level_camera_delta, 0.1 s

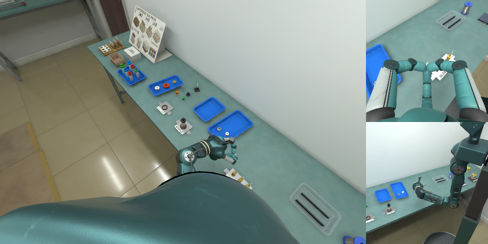R 224 653 255, 82 58 -5, -35 43 -83, 2, tips 0 -11 136, 7 4 137, -7 4 137. Base. Camera 817, 0 84 55, 100 0 0

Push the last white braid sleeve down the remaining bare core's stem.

R496499491488498487498t500511493i489494489m512493489 B500500500
